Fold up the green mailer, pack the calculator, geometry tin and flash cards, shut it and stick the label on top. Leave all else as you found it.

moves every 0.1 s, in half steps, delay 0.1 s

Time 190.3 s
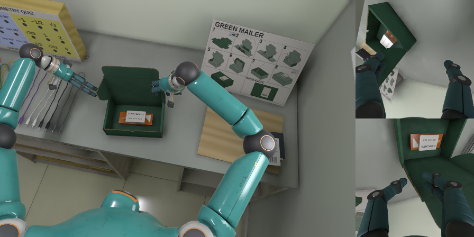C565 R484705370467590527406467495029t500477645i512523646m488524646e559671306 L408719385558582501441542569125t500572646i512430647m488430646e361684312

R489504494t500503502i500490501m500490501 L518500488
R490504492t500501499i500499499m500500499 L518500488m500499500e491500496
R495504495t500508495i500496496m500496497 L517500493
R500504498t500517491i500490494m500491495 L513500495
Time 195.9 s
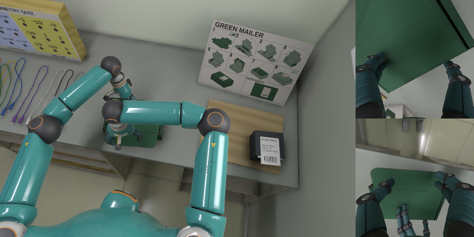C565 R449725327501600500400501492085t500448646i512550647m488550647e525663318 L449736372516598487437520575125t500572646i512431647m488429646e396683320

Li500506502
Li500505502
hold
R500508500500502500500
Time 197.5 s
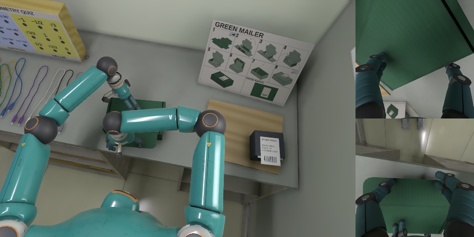C565 R449736324501600505400501495084t500449646i512550647m488550646e524667319 L450735370525596485438528574123t500572646i512434648m488430647e391685320

R501480485
L500500502499500496500i500497499
R500500500 L502500502500500498500
hold
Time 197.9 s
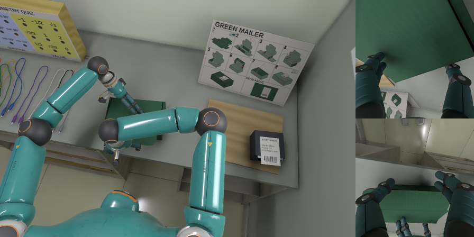C565 R449731320501599511400502495084t500449646i512550647m488550646e524663319 L450733371536592485440536572125t500572646i512430647m488430647e386687319

hold
hold
R498500498 L500502498
hold
L498502500
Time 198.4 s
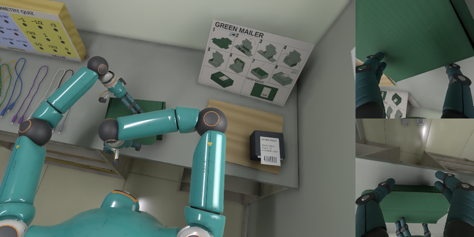C565 R448731320501599510400502495084t500449646i512550647m488550646e523663319 L450733371537592485440536572125t500572646i512429647m488430647e386688319

hold
Li500501500
hold
R500502508498500500500 L498502498498498502500
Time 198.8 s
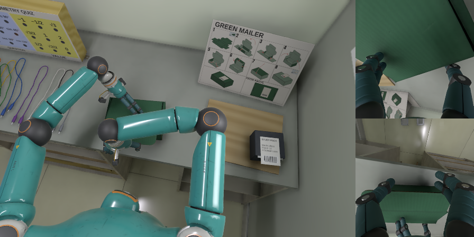C565 R448731320501599510400502495084t500449646i512550647m488550646e523663319 L450733371537592485440536572125t500572646i512429646m488430647e386688319

R500500520496500501500 L495500497496494503500e496492499
R501500524496500501500 L496496499494490491500
R500500520496500501500 L499490504491488477500i500501501
R501502528494500501500t500499500 L498490509486486472500t500499500
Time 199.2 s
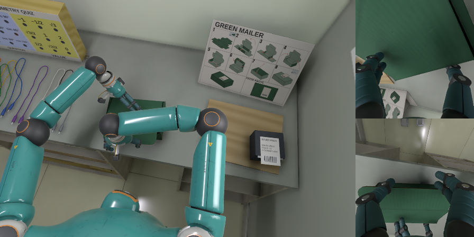C565 R448731323501600507400501495084t500449646i512550647m488550646e524664318 L450732371544588484439543566126t500574645i512430646m488430647e383688318

R502500542492500502500m500500501 L500488510486484472500
R504500552494500501500 L502492508485484476500t500496501
R503500558496500501500 L501494506484486483500t500493502
R503498558500500500500 L502498502490492490500t500492502
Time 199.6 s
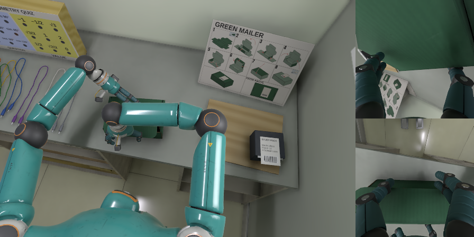C565 R449730331500600502400501494085t500448646i512550647m488550647e524665319 L449730373559579482441557556126t500576644i512430647m488430647e382691317

R505498556504500501500t500501500m500501500 L503502495497498496500
R503498538 Lt500492503
R501498518 L503502493498502500500t500492503
L503502495i500502500
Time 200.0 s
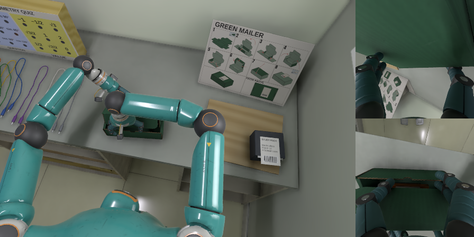C565 R449731340500600503400500494085t500448646i512550647m488550647e523667319 L449729373561577481441560554126t500573645i512428646m488430647e381692317

Lt500493502
Lt500494502
R501498504502498500500 L503506493505504507500i500504501
R502498508506498499500m500501499 L502508491511508514500
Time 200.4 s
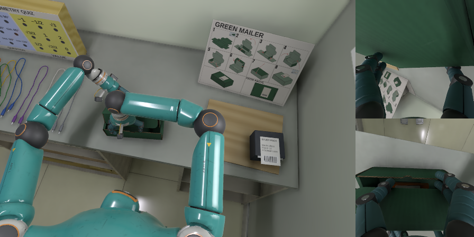C565 R449730340500600503400500494085t500448646i512550647m488550647e523667319 L449730373561577481441560554126t500571645i512427645m488430647e382691317

R503498504518498499500 L502512489512512520500i500506502
R501500496528498497500e507476496 L502516487513514524500t500497501
R502502489530500496500 L502514487511514524500t500498501i500507503
R500502488524500497500 L500514490509512525500t500499500i500508503
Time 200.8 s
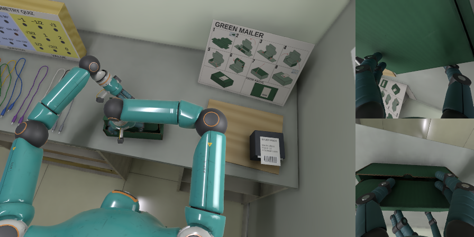C565 R450731340501599517400502493084t500449646i512550647m488551646e524664318 L450731372548586484438546564123t500568647i512426645m488430647e383689318

R498502492514500499500t500500499 L499512494505508517500t500501500i500508503
R500500498m500499500
Rt500499500 Lt500501500i500508503
Rt500499500 L498506498503500504500t500501499i500508503
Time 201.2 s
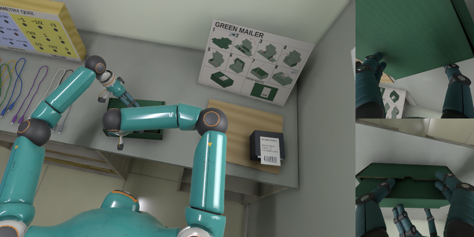C565 R449731338501597525400503494084t500449645i512550647m488551646e524663318 L450732371540590484437540567123t500569647i512428646m488430647e385687318

Lt500502499i500509503
Rt500499500
R502496502 L498508498i500509503
R518484476500500500500 L499510496504506509500t500501500i500510503
R538468446498502500500 L499514496507510515500
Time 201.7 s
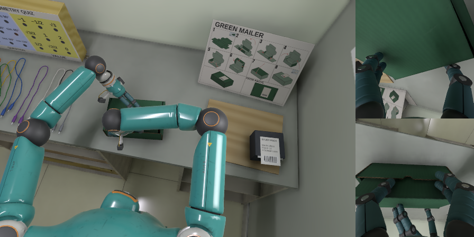C565 R449731338501597525400503494084t500449645i512550647m488551646e524663318 L450732371540590484437539567125t500571646i512428646m488430647e385687318

R567464448492504502500 L503512495509512523500
R591468474486508503500 L503514495508512529500
R604472492484510501500 L502516500506508521500
R607474495484512501500e599482454 L500520502
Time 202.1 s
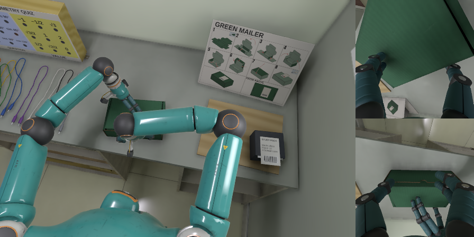C565 R463724330501598520400501497085t500448645i512550647m488551646e539659314 L450735370525596486437527573123t500572646i512432648m488430647e390685319

R602476492486514503500e596482447 L496520501i500504502
R598480491491518506500t500503500i500498499m500497500e590488440 L498518500i500504501
R593488488497526507500t500511500i500490499m500488500 L498502500
R589496487503532506500t500512500i500488500m500487500 L500482500i500505502
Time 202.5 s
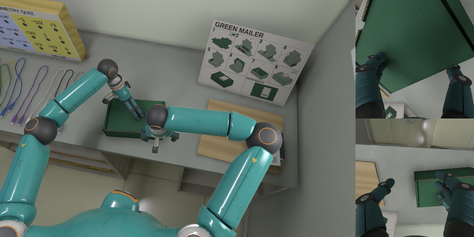C565 R486719328499599511400499508084t500449645i512550647m488550646e560656303 L450738370522597486437525574125t500572646i512430647m488429647e391686319

R585498485505536507500i500487500m500487500 L500450508e505464505
R582498484506538509500t500505500i500490500m500495500 L497420517i500499500
R584498483507536507500t500504500i500495500m500495500 L475426509502492502500i500496499
R584502483507536507500t500504500i500497500m500496500 L446454496500480502500i500496498
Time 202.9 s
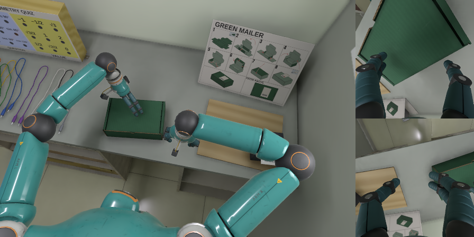C565 R505718325496599515406491533058t500460645i512535646m488536646e576654286 L449728372521597487437524574123t500572646i512434649m488430647e393679320

R582500484506536509500t500505500i500498500 L420476489500472502500
R580498484506536509500t500502500m500499500 L411484483502470502500i500498499
R582498484507536507500t500509498i500492499m500493499 L410488479502468502500
R584500483507538507500t500502500i500499500m500499500 L410488479500466500500e404496470
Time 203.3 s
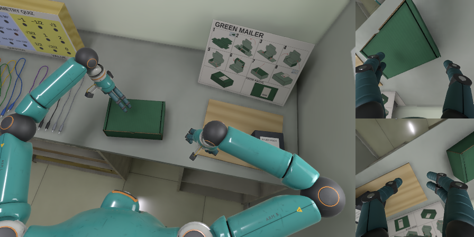C565 R523719322494598521419483557051t500465645i512533646m488533646e587652264 L434721370521597492424522561124t500571646i512430647m488430647e375678318

R585500485508538509500 L410488479500468500500
R585498485508536509500 L411490481500468502500
R584498483507536507500 L411490481500468502500
R584500483505536507500 L413490480500468502500
